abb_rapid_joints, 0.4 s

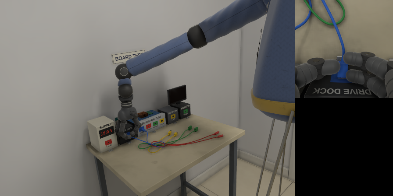R joints 70 25 -95 73 -69 -13 61, 840 -130 43, 3 3 -100, 26 96 4, 6, tips 0 -17 159, 15 8 161, -15 14 160. Torso joints 914. Base. Camera 53 648 585, 60 -74 -29, -79 -60 -10
MoveAbsJ [70.1,25.4,-95.0,73.4,-69.2,-13.5,61.4], vmax, fine, tool0;
g_MoveTo 6.2;
Set_thumb [0.0,-17.4,159.2];
Set_index [15.2,8.1,161.4];
Set_middle [-15.2,14.4,159.9];
Set_torso [914.3];
Set_base [0.0,0.0,0.0];

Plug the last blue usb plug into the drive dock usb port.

MoveAbsJ [70.1,25.2,-94.6,72.5,-69.8,-12.8,62.2], vmax, fine, tool0;
g_MoveTo 0.0;
Set_thumb [0.0,8.6,139.8];
Set_index [15.2,-14.7,145.1];
Set_middle [-15.2,-7.7,146.6];
Set_base [0.2,0.0,0.0];
